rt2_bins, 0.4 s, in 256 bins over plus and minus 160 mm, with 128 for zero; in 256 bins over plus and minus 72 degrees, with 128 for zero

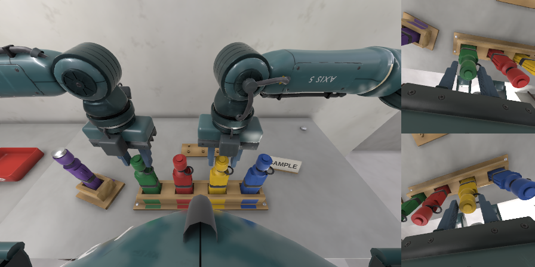R 308 -52 209, 0 0 -100, -7 -100 0, 42. L 309 149 208, 0 0 -100, -7 -100 0, 41. Base. Head 0 45. Camera 111 0 498, 71 0 -71, 0 -100 0

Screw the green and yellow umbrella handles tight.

0 128 128 128 128 128 217 158 128 128 128 128 128 218 160 128 128 128 128 128
